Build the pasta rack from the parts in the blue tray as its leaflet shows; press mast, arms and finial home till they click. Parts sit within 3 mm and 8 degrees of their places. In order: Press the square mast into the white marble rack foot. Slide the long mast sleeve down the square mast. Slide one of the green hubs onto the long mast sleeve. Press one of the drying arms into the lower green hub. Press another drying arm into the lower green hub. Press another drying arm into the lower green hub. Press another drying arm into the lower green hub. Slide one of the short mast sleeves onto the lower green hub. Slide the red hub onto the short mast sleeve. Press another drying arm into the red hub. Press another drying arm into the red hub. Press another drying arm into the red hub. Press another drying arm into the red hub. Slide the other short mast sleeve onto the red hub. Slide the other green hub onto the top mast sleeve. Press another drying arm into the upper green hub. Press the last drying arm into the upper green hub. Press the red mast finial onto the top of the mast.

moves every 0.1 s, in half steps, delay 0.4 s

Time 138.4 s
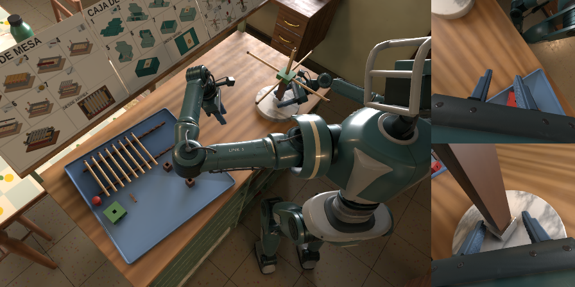C557 R584765485415553494493500600067e691729445 L521729425546589495500494400040e496680354

L436548414512448480500e558518422
L435548416514450482500
L447552428513458486500
L460556447508468491500
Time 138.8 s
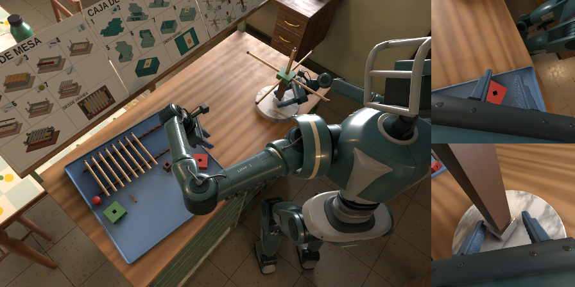C557 R585766485415553494493500600067e691729445 L509738405558580515530496405040e506681330

L473554472505480495500
L486544489
L494528499
hold
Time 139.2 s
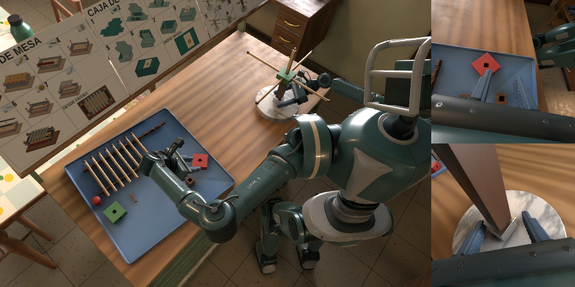C557 R585766485415553494493500600067e691729445 L498746389558571540558499418040e516685317

L499504504
hold
hold
hold
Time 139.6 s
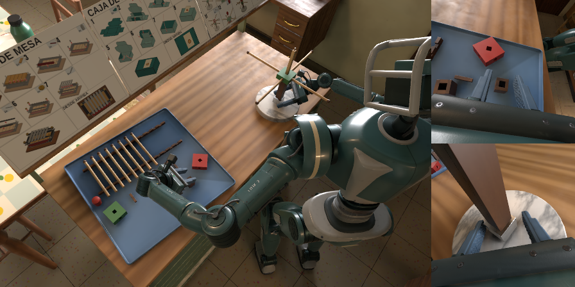C557 R584765485415553494493500600067e691729445 L493757382555567550567500426040e518689316

L499500504
hold
L499500504
hold
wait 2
